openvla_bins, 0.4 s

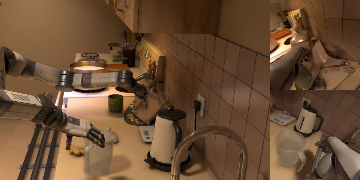R -176 188 1163, 10 81 58, 98 -19 10, 96, tips 15 -12 123, 21 106 124, 4 106 125, -13 107 122, -28 104 102. L 57 60 1760, 39 85 37, -15 45 -88, 88, tips 18 -1 124, 19 -107 122, 5 -101 125, -14 -99 122, -27 -96 106. Base. Camera 704, 4 -95 -30

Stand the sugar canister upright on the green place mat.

128 128 128 128 128 128 255 128 128 128 128 128 128 128 128 128 128 128 128 128 128 128 108 133 134 117 142 81 195 129 128 128 127 127 128 128 128 128 128 128 128 128 128 128 128 128 128
